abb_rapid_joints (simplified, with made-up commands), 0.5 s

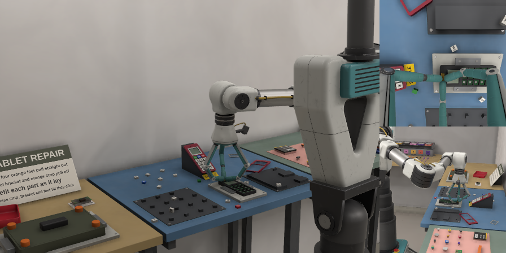R joints 68 39 -80 118 70 -94 -69, 507 -96 -5, 0 0 -100, -83 56 0, 4, tips 0 -8 168, 8 6 168, -7 4 166. Torso joints 322. Base. Camera -651 942 608, 76 -59 -26, -62 -79 -1
MoveAbsJ [68.0,38.5,-79.9,117.9,69.7,-94.0,-69.0], v10, fine, tool0;
g_MoveTo 4.3;
Set_thumb [0.0,-7.9,167.7];
Set_index [8.3,5.6,167.7];
Set_middle [-6.6,3.9,166.4];
Set_torso [322.3];
Set_base [0.0,0.0,0.0];

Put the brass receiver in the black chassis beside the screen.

g_MoveTo 17.9;
Set_thumb [0.0,-15.8,167.7];
Set_index [13.7,8.5,167.8];
Set_middle [-13.1,8.0,167.4];
